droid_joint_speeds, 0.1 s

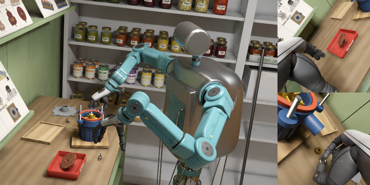R joints 96 81 -111 132 38 -59 73, 417 -334 950, 0 0 -100, 100 -9 0, 6, tips 18 32 106, 18 61 108, 6 45 64. L joints 59 48 -26 101 77 -90 -10, 512 271 1092, 0 -1 -100, -71 71 0, 95, tips 15 9 124, 21 -98 126, 4 -103 126. Torso joints 337. Base. Camera 861 1459 1760, -33 -88 -35, -94 31 9

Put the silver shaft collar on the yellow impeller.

[0.71, -0.30, 0.12, 0.11, 0.75, -0.54, -0.04, 0.98, 0.000, 0.000, 0.000, 0.000, 0.000, 0.000, 0.000, 0.000, 0.000, 0.02, 0.00, 0.00, 0.01, 0.01, -0.01, 0.01, 0.01, 0.000, 0.000, 0.000, 0.000, 0.000, 0.000, 0.000, 0.000, 0.000, -0.006, 0.000, 0.000, 0.00]
